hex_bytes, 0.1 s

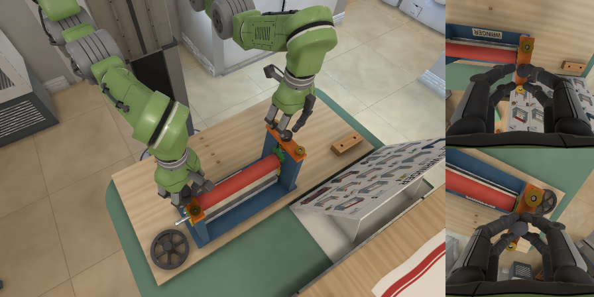R -103 569 258, 0 100 0, -57 0 -82, 2, tips 19 -8 146, 18 10 147, -18 8 146, -18 -8 146. L 143 531 413, 1 100 0, 80 0 60, 13, tips 18 15 146, 18 -14 146, -18 -14 146, -18 14 146. Base. Camera 800, -2 83 55, 100 3 0

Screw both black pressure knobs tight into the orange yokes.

800800800800800800FE58008008008008008008008008008008008007FB8047FF80D7F252EDB1800800800800800800800800800800800800800800800
